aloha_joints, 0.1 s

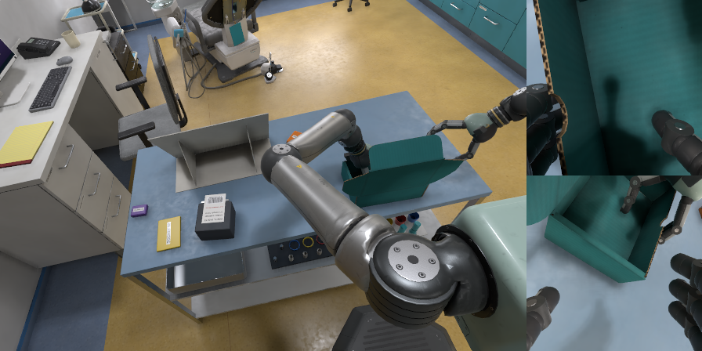R joints 88 65 -98 110 -44 20 102, 521 -169 147, 12 68 -72, 75 42 51, 95, tips 0 -57 145, 23 55 147, 0 55 147, -23 56 147. L joints 80 28 -98 83 -54 8 126, 574 28 27, 0 -45 -89, -94 29 -15, 64, tips 0 42 145, 23 -41 146, 0 -40 147, -23 -40 147. Torso joints 781. Base. Camera -43 410 893, 62 1 -78, -14 -98 -13
[1.395, 0.492, -1.705, 1.448, -0.950, 0.146, 2.193, 0.51, 0.000, 0.042, 0.145, 0.023, -0.041, 0.146, 0.000, -0.040, 0.147, -0.023, -0.040, 0.147, 1.529, 1.133, -1.705, 1.913, -0.775, 0.356, 1.772, 0.75, 0.000, -0.057, 0.145, 0.023, 0.055, 0.147, 0.000, 0.055, 0.147, -0.023, 0.056, 0.147, 0.781, 0.000, 0.000, 0.000]

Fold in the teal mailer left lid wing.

[1.366, 0.502, -1.712, 1.465, -0.904, 0.100, 2.182, 0.53, 0.000, 0.044, 0.146, 0.023, -0.040, 0.147, 0.000, -0.040, 0.147, -0.023, -0.040, 0.147, 1.474, 1.223, -1.681, 1.983, -0.692, 0.318, 1.884, 0.76, 0.000, -0.058, 0.145, 0.023, 0.055, 0.147, 0.000, 0.055, 0.147, -0.023, 0.056, 0.147, 0.780, 0.000, 0.000, 0.000]
